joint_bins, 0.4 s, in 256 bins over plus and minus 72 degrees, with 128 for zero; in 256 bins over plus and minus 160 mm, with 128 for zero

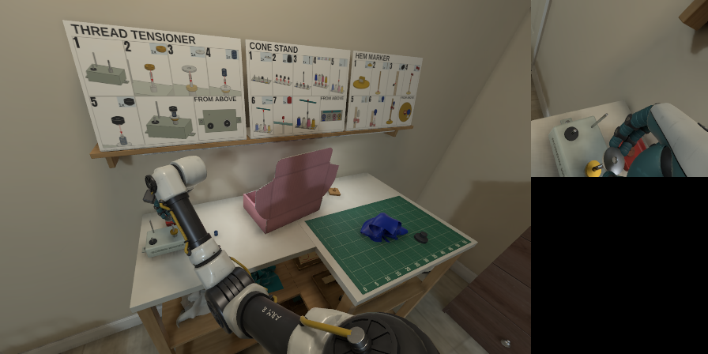R joints 49 6 91 13 -98 -8, 624 -247 136, 0 0 -100, 98 21 0, 25, tips 15 27 124, 24 68 125, 7 66 126, -10 43 56, -22 41 51. Torso joints 278. Base. Head -48 28. Camera 99 -71 599, 54 -66 -52, -74 -66 7

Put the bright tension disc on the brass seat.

125 129 128 129 133 127 27 128 128 128 128 128 128 128 128 128 128 128 128 128 128 128 128 128 128 128 128 128
